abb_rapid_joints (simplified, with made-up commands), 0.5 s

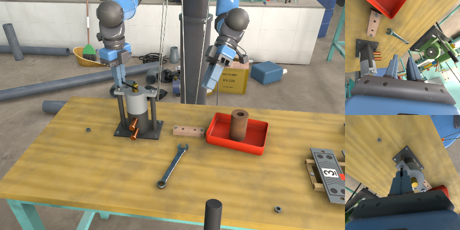R joints -23 44 56 0 -101 -54, 630 21 209, 0 0 -100, -97 23 0, 6. L joints 21 4 113 23 -80 -72, 562 314 226, 65 -15 -74, 65 62 44, 26. Torso joints 831. Base. Camera 1307 555 662, -73 -36 -58, -43 90 -2
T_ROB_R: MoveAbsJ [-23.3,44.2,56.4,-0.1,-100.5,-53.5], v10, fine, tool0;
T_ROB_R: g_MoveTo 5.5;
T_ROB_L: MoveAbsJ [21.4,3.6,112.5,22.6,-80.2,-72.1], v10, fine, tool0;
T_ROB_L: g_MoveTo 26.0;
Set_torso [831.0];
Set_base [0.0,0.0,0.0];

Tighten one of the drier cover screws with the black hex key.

T_ROB_R: MoveAbsJ [-22.8,45.2,53.8,0.0,-99.2,-25.4], v30, fine, tool0;
T_ROB_R: g_MoveTo 0.0;
T_ROB_L: MoveAbsJ [21.3,3.6,112.4,22.5,-80.2,-72.1], v10, fine, tool0;
